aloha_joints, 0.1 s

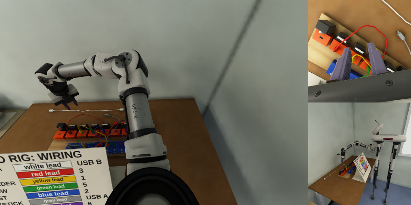R joints -4 112 -108 82 -72 67 35, 704 430 1004, 14 15 -98, 72 -69 0, 30. Torso joints 690. Base. Camera 250 -3 1482, 69 -3 -72, -4 -100 0
[-0.065, 1.947, -1.886, 1.432, -1.261, 1.162, 0.614, 0.27, 0.690, 0.000, 0.000, 0.000]

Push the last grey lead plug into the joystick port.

[-0.074, 1.945, -1.895, 1.401, -1.244, 1.183, 0.657, 0.27, 0.690, 0.000, 0.000, 0.000]
